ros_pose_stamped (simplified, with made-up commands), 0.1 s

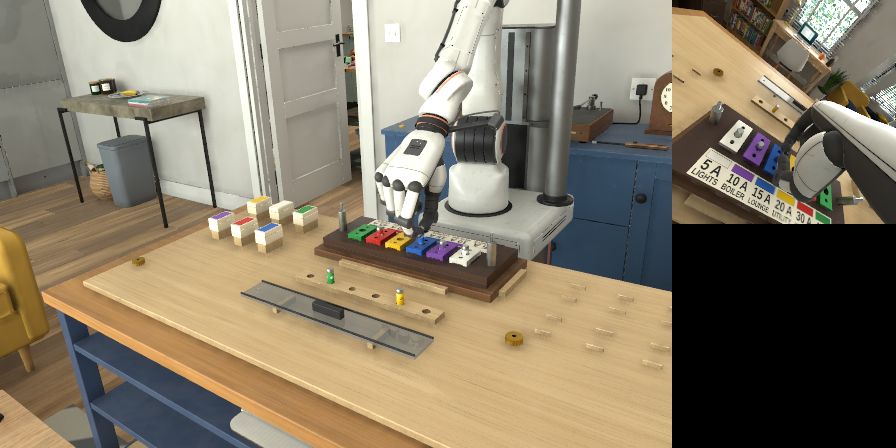R 500 90 917, 4 -1 -100, 100 1 4, 0, tips 24 52 154, 26 79 157, 9 64 89, -14 62 79, -31 59 72. Base. Camera 1372 619 1358, -71 -60 -37, -62 78 -7
pose: {position: {x: 0.5002, y: 0.0901, z: 0.9174}, orientation: {x: 0.705, y: 0.709, z: 0.011, w: 0.015}}
gripper: {position: 0.0000}
thumb: {thumb_x: 0.0238, thumb_y: 0.0519, thumb_z: 0.1537}
index: {index_x: 0.0259, index_y: 0.0791, index_z: 0.1566}
middle: {middle_x: 0.0095, middle_y: 0.0642, middle_z: 0.0886}
ring: {ring_x: -0.0143, ring_y: 0.0615, ring_z: 0.0790}
little: {little_x: -0.0313, little_y: 0.0593, little_z: 0.0717}
base: {forward: 0.0000, left: 0.0000, turn_left: 0.000}

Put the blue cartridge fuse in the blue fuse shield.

pose: {position: {x: 0.4982, y: 0.0904, z: 0.9039}, orientation: {x: 0.705, y: 0.709, z: 0.009, w: 0.014}}
thumb: {thumb_x: 0.0281, thumb_y: 0.0780, thumb_z: 0.1400}
index: {index_x: 0.0312, index_y: 0.0531, index_z: 0.1398}
middle: {middle_x: 0.0095, middle_y: 0.0645, middle_z: 0.0884}
ring: {ring_x: -0.0146, ring_y: 0.0618, ring_z: 0.0787}
little: {little_x: -0.0307, little_y: 0.0596, little_z: 0.0715}
